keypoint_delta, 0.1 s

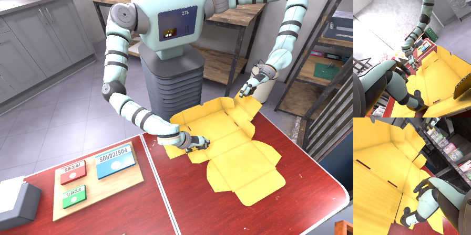R 61 613 359, 9 100 2, 98 -10 20, 28, tips 13 11 90, 13 67 92, 5 37 62. L 270 494 543, -28 94 -19, 74 34 58, 29, tips 13 -11 91, 13 -67 91, 5 -37 62. Base. Camera 636, -3 75 66, 100 5 0

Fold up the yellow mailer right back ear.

R480505471501500499510497502t500500500i500499500m500500500 L448497472533504524526517512t500499500i500499500m500500501
